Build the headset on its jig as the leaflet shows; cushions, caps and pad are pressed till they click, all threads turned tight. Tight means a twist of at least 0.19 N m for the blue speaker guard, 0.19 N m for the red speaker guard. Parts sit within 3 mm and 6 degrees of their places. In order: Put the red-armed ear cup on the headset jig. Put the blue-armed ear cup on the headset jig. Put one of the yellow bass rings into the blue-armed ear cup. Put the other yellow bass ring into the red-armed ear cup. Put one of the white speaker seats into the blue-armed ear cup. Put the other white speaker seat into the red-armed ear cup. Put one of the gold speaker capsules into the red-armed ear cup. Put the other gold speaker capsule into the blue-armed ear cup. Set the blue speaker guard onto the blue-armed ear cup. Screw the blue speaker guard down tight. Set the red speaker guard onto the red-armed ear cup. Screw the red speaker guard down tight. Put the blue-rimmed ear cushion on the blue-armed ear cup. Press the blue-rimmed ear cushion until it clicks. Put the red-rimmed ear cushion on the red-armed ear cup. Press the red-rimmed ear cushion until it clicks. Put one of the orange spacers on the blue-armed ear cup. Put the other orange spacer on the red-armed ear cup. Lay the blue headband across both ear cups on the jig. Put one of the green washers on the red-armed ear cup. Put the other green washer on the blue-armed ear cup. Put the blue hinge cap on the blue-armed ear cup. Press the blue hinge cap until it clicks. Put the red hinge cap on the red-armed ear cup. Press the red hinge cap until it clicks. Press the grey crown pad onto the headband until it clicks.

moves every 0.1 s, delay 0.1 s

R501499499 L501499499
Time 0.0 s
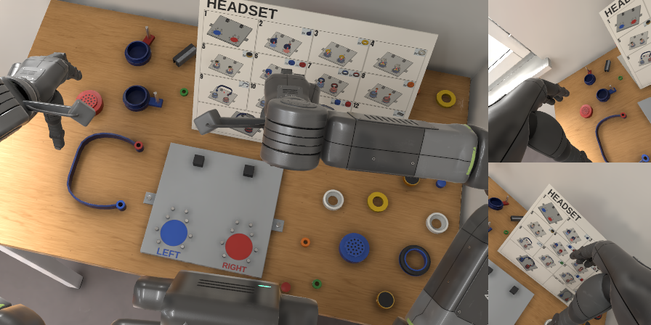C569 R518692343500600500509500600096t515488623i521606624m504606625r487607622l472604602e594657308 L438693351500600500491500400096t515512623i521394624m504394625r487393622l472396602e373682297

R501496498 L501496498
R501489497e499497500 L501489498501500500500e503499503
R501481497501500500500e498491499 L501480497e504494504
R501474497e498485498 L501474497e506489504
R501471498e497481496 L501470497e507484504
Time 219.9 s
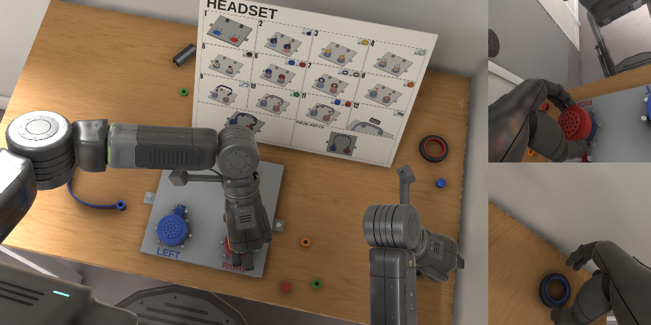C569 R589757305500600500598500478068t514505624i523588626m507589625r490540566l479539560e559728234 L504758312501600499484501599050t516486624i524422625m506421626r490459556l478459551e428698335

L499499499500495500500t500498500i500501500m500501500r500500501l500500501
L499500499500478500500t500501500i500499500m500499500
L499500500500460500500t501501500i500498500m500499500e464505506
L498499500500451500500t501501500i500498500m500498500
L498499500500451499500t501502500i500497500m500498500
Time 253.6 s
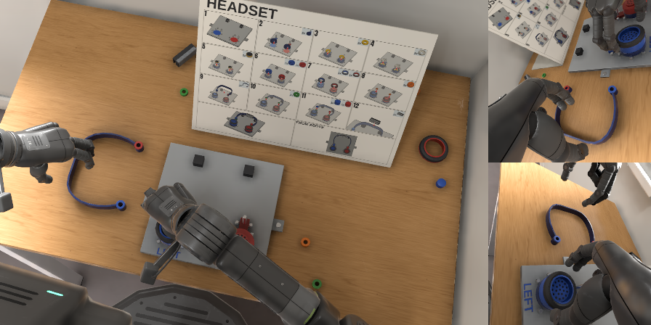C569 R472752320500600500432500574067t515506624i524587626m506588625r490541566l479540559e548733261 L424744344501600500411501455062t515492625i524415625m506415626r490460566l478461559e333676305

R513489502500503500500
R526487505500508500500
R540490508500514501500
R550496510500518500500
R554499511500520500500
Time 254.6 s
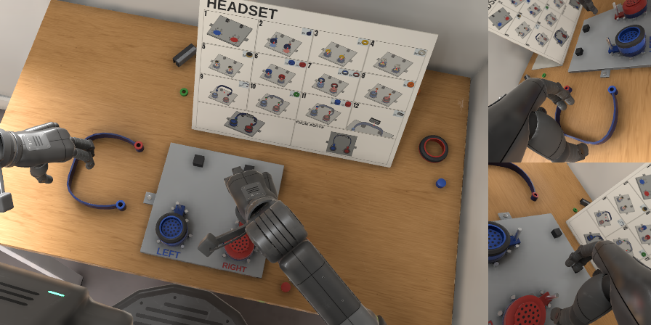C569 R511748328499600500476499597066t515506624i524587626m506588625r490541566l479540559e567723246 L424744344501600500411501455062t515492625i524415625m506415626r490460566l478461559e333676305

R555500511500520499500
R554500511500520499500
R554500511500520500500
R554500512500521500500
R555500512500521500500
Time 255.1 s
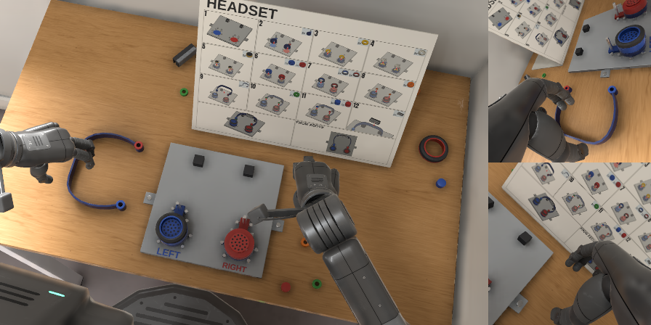C569 R542748334499600500515500599066t515506624i524587626m506588625r490541566l479540559e572718240 L424744344501600500411501455062t515492625i524415625m506415626r490460566l478461559e333676305

R554500511500520499500
R554499511500520499500
R554499511500520499500
R554499511500520500500
R553500511500520500500
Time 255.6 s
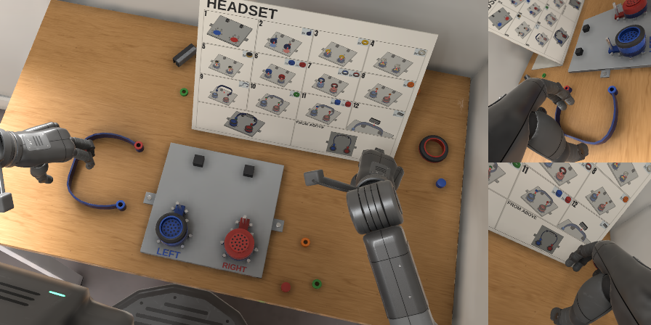C569 R567748339499600500546500589066t515506624i524587626m506588625r490541566l479540559e574716242 L424744344501600500411501455062t515492625i524415625m506415626r490460566l478461559e333676305

R553500512500520499500
R553500512500520499500
R553499513500520499500
R549499519500519500500
R542499530500518500500
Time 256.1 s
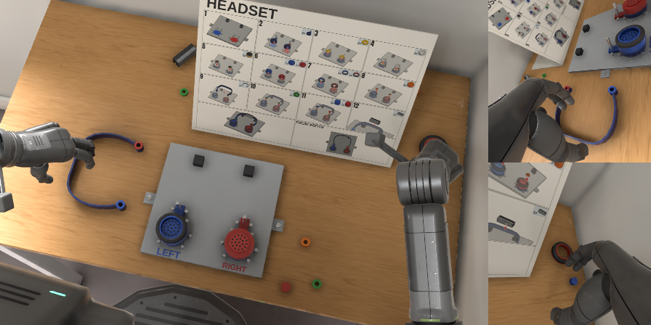C569 R597748346499600500576500565066t515506624i524587626m506588625r490541566l479540559e573716252 L425744344500600500411501455062t515492625i524415625m506415626r490460566l478461559e333676305

R530501538500514499500
R518504541500508499500
R509510535500503499500
R503517523
R500520510
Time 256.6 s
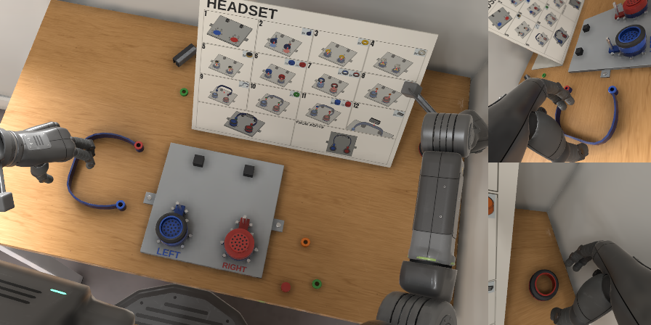C569 R607751362499600500584501554066t515506624i524587626m506588625r490541566l479540559e568713273 L425744344500600500411501455062t515492625i524415625m506415626r490460566l478461559e333676305

R500517503
R500510500
hold
hold
hold
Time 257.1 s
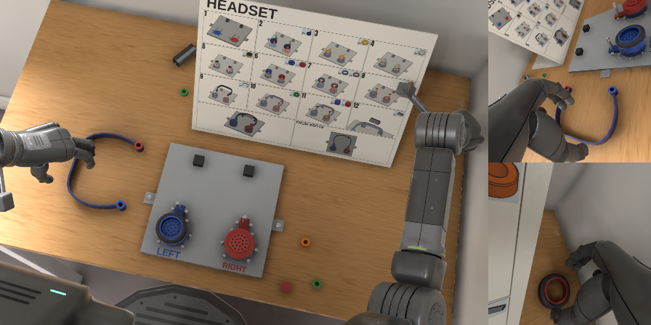C569 R607758364499600500584500554066t515506624i524587626m506588625r490541566l479540559e567714273 L425744344500600500411501455062t515492625i524415625m506415626r490460566l478461559e333676305

hold
hold
hold
R499499499
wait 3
R500505499
R499512499500501500500
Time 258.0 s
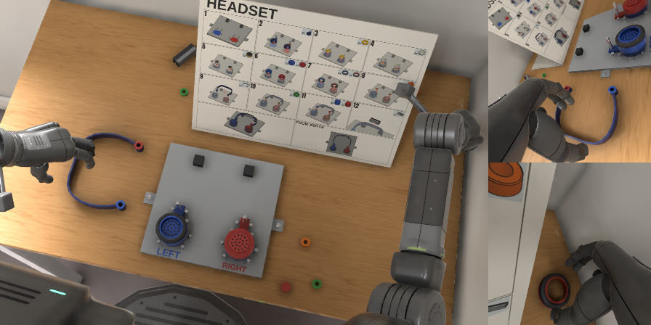C569 R606758364500600500584500554066t515506624i524587626m506588625r490541566l479540559e566715273 L425744344500600500411501455062t515492625i524415625m506415626r490460566l478461559e333676305

R498515499
R498513500
R499510500500500499500
R500506500
hold
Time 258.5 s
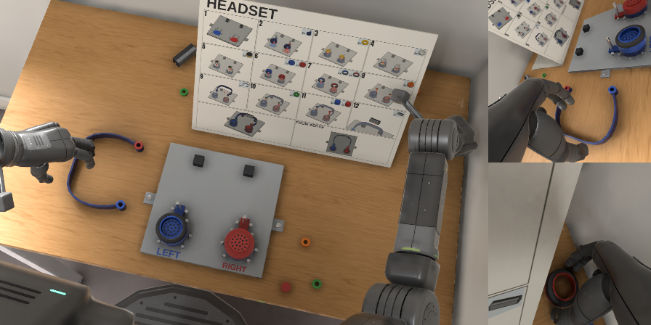C569 R606765363500600500585500553066t515506624i524587626m506588625r490541566l479540559e565716273 L425744344500600500411501455062t515492625i524415625m506415626r490460566l478461559e333676305

hold
hold
Rt500505500i500497500m500495500
hold
Rt500505500m500495500
Rt500505500i500497500m500495500
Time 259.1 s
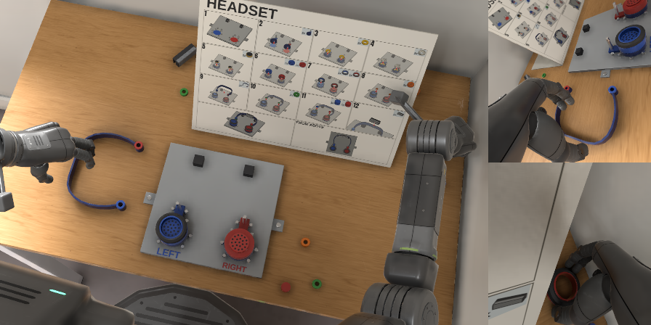C569 R606765363500600500585500553057t515511624i523583626m506582625r490541566l479540559e565716273 L425744344500600500411501455062t515492625i524415625m506415626r490460566l478461559e333676305

Ri500496500m500495500
Rt500499500m501500500
Ri500496500m500501500
Ri500495500
Rt500503500i500500499m500498499
Rt500509500i500499499m500496499r500500499l500500499
Rt501514499i500497499m500494499r500500497l500500497
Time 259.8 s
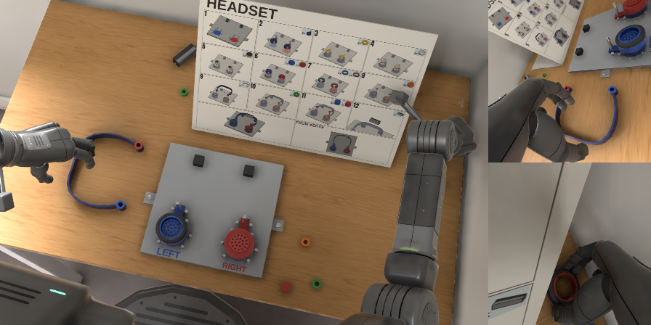C569 R606765363500600500585500553055t515511624i524581625m506581625r490541566l479540559e565716273 L425744344500600500411501455062t515492625i524415625m506415626r490460566l478461559e333676305

Rt501514499i499494500m500494499
R500493499i499492500m500492499r500500497
R500482499t500513499r500500497l501501498e507494498
R498470495l501501498
R494460488r499500497l501501498
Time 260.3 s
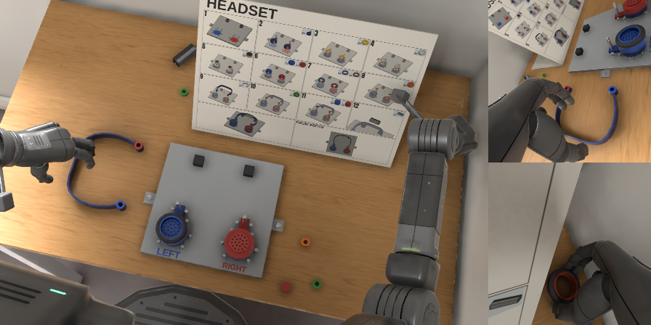C569 R606760363501600500585499553051t515513624i523579626m507579625r491540562l479540556e567715272 L425744344500600500411501455062t515492625i524415625m506415626r490460566l478461559e333676305

R489464475r499500497l500500498
R483477461
R477491452r500501497l500500498
R473497451
R467499456500499501500
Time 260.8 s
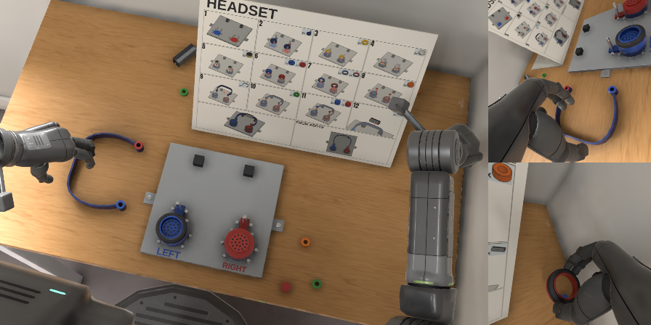C569 R598748347501600500585499553050t515514625i523579626m507579625r490541558l479541553e571717253 L425744344501600500411501455062t515492625i524415625m506415626r490460566l478461559e333676305

R460500463i500494499r500501499l500501499
R452501472499498501500e495507476
R448501479e492509486
R446501483t501512498r500501499e488511494
R445501485499499501500
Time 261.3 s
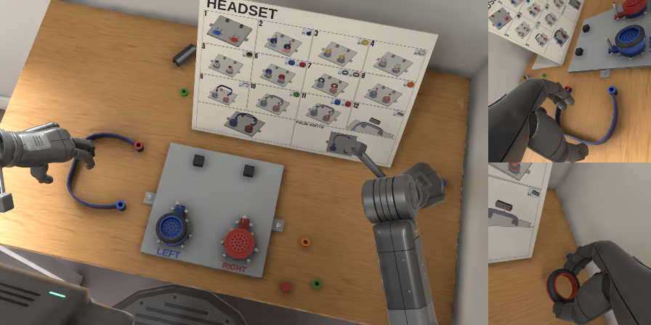C569 R576748331501600501583499555050t515514625i524578625m507579625r490542556l478542551e568722242 L425744344501600500411501455062t515492625i524415625m506415626r490460566l478461559e333676305

R446500486500498501500
R446500486
R446500485499498500500
R446500485499498500500
R446500486e478515509
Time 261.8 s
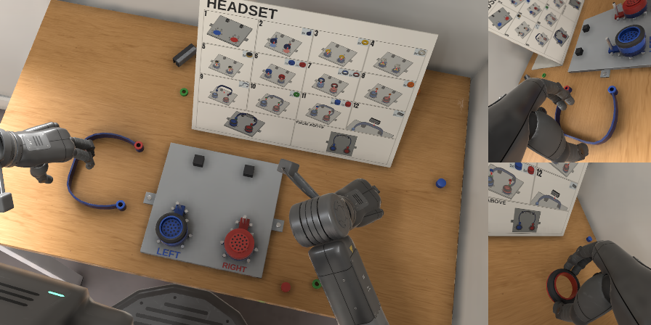C569 R548748324501600500582499557049t515514624i524578625m507579625r490543556l478542551e558729243 L424744344501600500411501455062t515492625i524415625m506415626r490460566l478461559e333676305

R447500486500499501500e475515510
R449500487500498501500e454524502
R452499487e432529492
R456500487499499500500e428524487
R460500488e441515488
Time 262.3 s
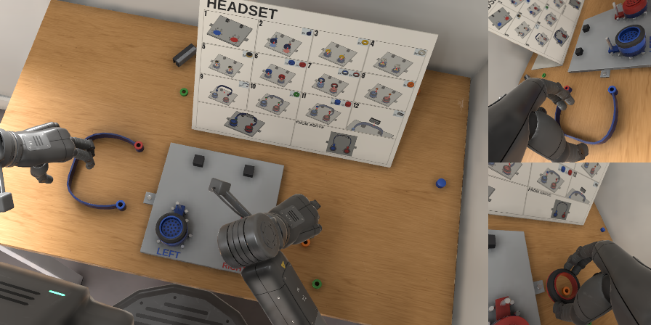C569 R522748317500600501581500559049t515514624i524578625m507579625r490543556l478542551e533741243 L424744344501600500411501455062t515492625i524415625m506415626r490460566l478461559e333676305

R464500490500499500500e455508490
R471501492500499500500e468504492
R478502494e477502493
R485503496e483501493
R491504498500499501500e487501493
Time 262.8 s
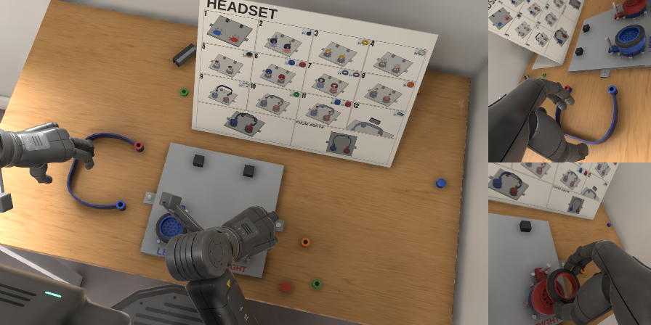C569 R505749312501600500580499560049t515514624i524578625m507579625r490543556l478542551e516743238 L424744344501600500411501455062t515492625i524415625m506415626r490460566l478461559e333676305

Re493500495
R500501500
Rt502512499m499494499
hold
hold
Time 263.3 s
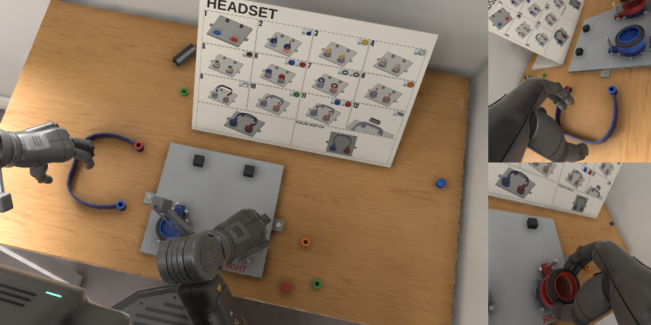C569 R504750312500600500579500561051t516513624i524579625m506579625r490543556l478542551e515743237 L424744344501600500411501455062t515492625i524415625m506415626r490460566l478461559e333676305

hold
R502500501
hold
R502501501
hold
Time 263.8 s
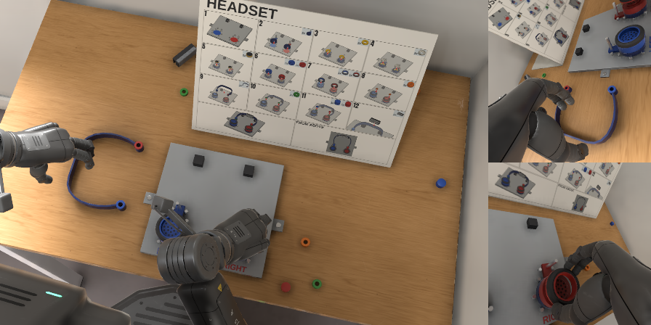C569 R504750312500600500579500561053t516511624i524579625m506579625r490543556l478542551e515743237 L424744344501600500411501455062t515492625i524415625m506415626r490460566l478461559e333676305

hold
hold
Rt500515499i499494500
R502502500
R503504500
R503505500
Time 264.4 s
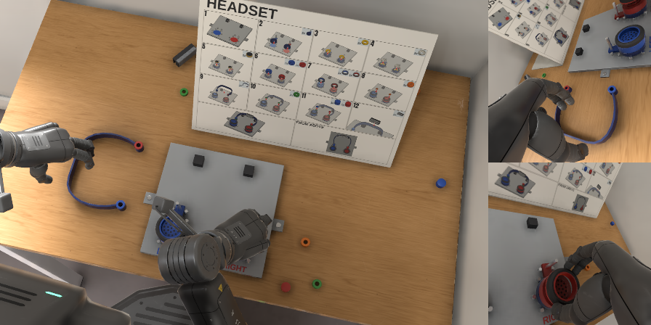C569 R505751312500600500579500561053t516512625i524580626m506580625r490543556l478542551e515743236 L424744344501600500411501455062t515492625i524415625m506415626r490460566l478461559e333676305

R502505501
R501505501t499515498m501493498
R501506500
R501506500
R501505500
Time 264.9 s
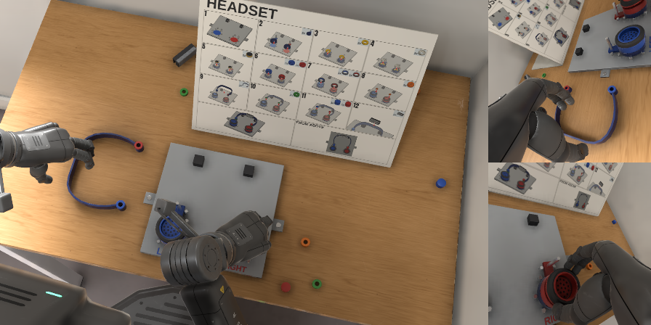C569 R505754312500600500579500561053t515512624i524580626m506580625r490543556l478542551e516743234 L424744344501600500411501455062t515492625i524415625m506415626r490460566l478461559e333676305

R501503501
R501502501
hold
R501500500
hold
hold
R501500501
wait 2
Rt501508500i500496500m500496500
Rt500501500i500499500m500499500
Rt500499500i500501500m500501500
Rt500499500i500502500m500502500
Rt500498500i500503500m500502500
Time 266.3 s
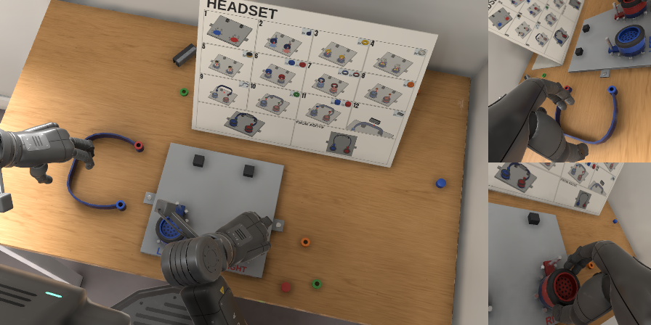C569 R505754312500600500579500561059t515509624i524582626m507582625r490543556l478542551e516743234 L424744344501600500411501455062t515492625i524415625m506415626r490460566l478461559e333676305

Rt500498500i500503500m500503500
Rt500496500i500506500m500505500r500498502l500499501
Rt500497500r500498506l500500503
Rt500499500r500500505l500499503
Rr500499504l501498506
R501498500r500500502
R501494500499500500500r500500502l500500503
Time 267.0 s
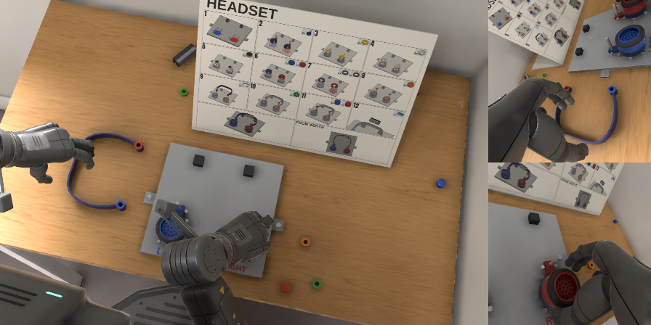C569 R505754312500600500579500561066t514506624i524588626m507587625r490540562l479539557e516743234 L424744344501600500411501455062t515492625i524415625m506415626r490460566l478461559e333676305

R500490501r500500502l500500502
R500489501r500500502
R500491500500500499500r500500502
Rr500500502
hold
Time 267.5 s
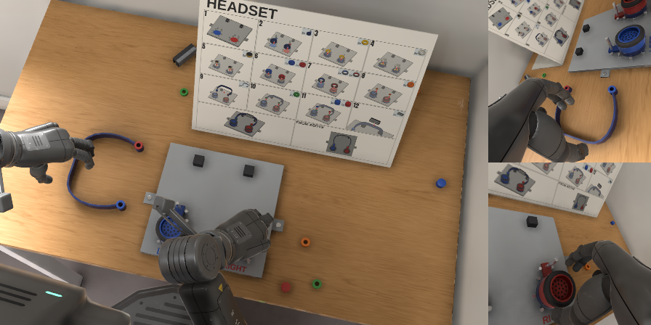C569 R504750312501600500579500561066t514506624i524588626m507587625r490541565l478539559e515743237 L424744344501600500411501455062t515492625i524415625m506415626r490460566l478461559e333676305

hold
Rt501505500i500497499m500495500
Rt501511500i500491499m500489500
Rt500512500i500489500m500488500
Rt500511500i500488500m500490500
Rt500502500i499498500m500499500
